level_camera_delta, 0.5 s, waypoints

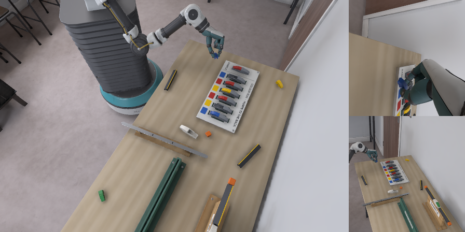R 179 760 724, 11 74 -66, 97 7 24, 3, tips 15 35 124, 16 60 125, 6 45 63, -10 42 57, -22 42 51. Base. Camera 825, -3 89 45, 100 4 0

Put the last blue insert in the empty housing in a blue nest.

R540501446500431505497t502511496i502490496m500500500r500500500l500500500
